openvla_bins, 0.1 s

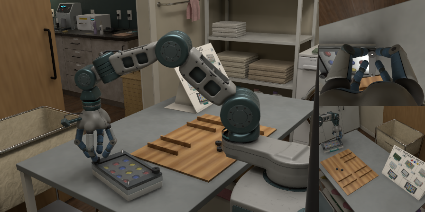R -208 157 1289, 5 95 32, 13 -32 94, 35, tips 0 -27 157, 27 0 157, 0 27 157, -27 0 157. Base. Camera 634, -5 -95 -32

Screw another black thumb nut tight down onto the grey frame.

147 122 132 127 115 124 60 128 127 129 128 128 128 128 128 128 128 128 128 128 128 128
